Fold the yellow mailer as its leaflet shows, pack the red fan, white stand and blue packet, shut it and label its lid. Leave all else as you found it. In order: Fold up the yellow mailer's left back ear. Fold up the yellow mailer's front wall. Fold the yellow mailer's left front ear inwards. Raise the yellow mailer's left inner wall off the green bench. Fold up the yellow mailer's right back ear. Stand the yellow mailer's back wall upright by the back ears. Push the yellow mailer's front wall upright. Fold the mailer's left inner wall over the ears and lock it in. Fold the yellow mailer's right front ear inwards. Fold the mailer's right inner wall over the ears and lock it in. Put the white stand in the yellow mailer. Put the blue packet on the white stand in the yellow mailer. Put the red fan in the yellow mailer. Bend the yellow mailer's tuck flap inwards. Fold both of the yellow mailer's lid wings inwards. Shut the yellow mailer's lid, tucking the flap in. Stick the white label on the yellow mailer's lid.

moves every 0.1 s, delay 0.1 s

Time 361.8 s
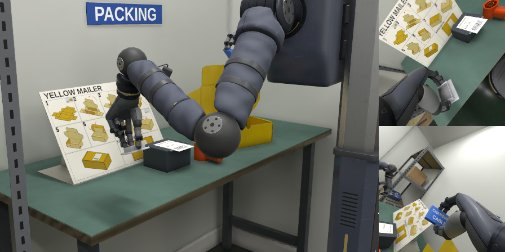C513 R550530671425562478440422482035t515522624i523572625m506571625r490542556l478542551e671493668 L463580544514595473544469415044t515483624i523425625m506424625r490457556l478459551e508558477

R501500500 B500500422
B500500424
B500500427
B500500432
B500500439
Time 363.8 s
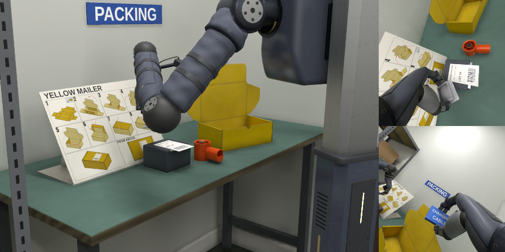C513 R604530678423562512439422509035t514522624i523572626m506571625r490543556l478542551e712493624 L471580600501595469503469405044t514483624i524425626m507424625r490457556l478459551e484558520

Re501504499
hold
Re501507498 Le500501500
hold
Re501506498 Le501500500
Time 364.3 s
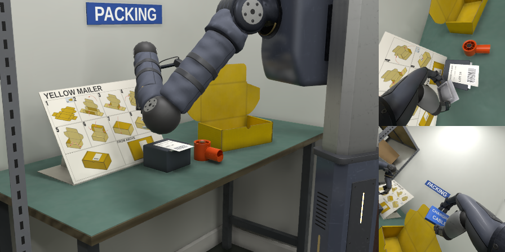C513 R604530678422562512439422509035t514522624i523572626m506571625r490543556l478542551e712496623 L471580600501595470503470405044t514483624i524425626m507424625r490457556l478459551e483558521

hold
Re501506498 Le501500500
hold
Re501507498 Lt502482497i499510498e501500500
hold
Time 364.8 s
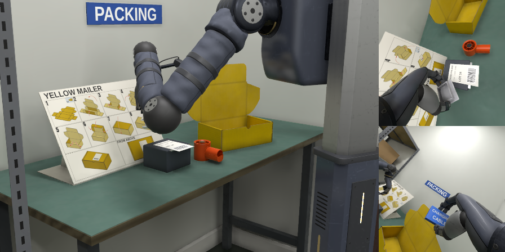C513 R604530678423562512439422509035t514522624i523572626m506571625r490543556l478542551e713499622 L471580600501595469503469405044t514483624i524425626m507424625r490457556l478459551e484558521

R499500500e500506498 L501500501
R496510503497502496500e498503503 L509501509501501500500
R491519507495505491500t502517496i500491498e496500509 L518502520503502501500
R488527509494507488500 L527503531504503502500
R487531510493508487500 L533504537505504501500
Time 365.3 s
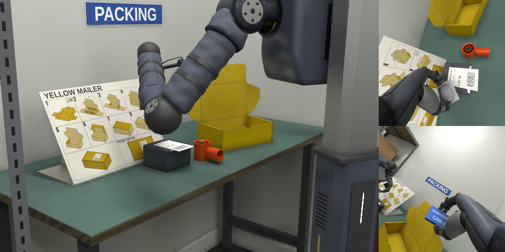C513 R601538680431571512431430518035t515522624i524571626m506571625r490543556l478542551e711500626 L478581608499596473501473404044t514483624i524425626m507424625r490457556l478459551e485561526

R486533510492509486500 L536505540505504501500
R485533510492509486500 L537505540505504501500
R485531509492508487500 L535504538506504502500
R486529509493508488500 L533504536506503502500
R489524509495507490500 L528504530504503501500
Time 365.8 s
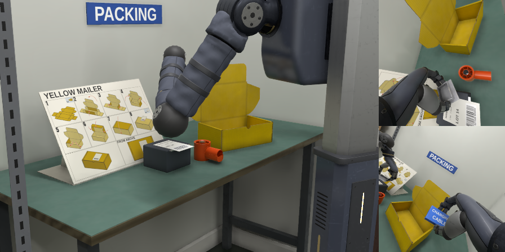C513 R595554685450586510421450537035t515522624i524571626m506571625r490543556l478542551e702495641 L495584627495598481495481402044t514483624i524425626m507424625r490457556l478459551e490567544

R493518508496505492500 L521503523503503500500t503482497i499509498m499508499
R494516506496504493500 L516502518503502500500
R494515504497504493500 L516502517503501500500
R493517504496505492500 L518502519503502501500
R490524507494506490500t503517496i498491498 L526503528504503501500
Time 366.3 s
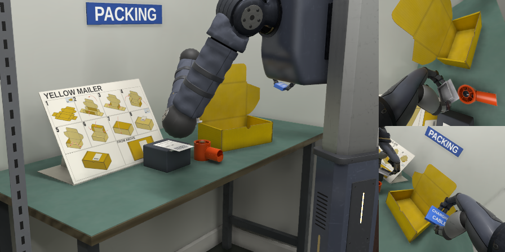C513 R591565688464593507419465548035t515522624i524571626m506571625r490543556l478542551e691486653 L506585640493599487491486401044t516484624i524425625m506424626r490457556l478459551e495570553

R487529510493507488500e461491529 L532504536505503501500
R487528510494507488500e461495526 L535506540505504502500
R490521507495506491500 L536505540506504502500
R495510502 L537504539506504501500e516498530
R499502499499501499500 L536504536506504501500e503491530
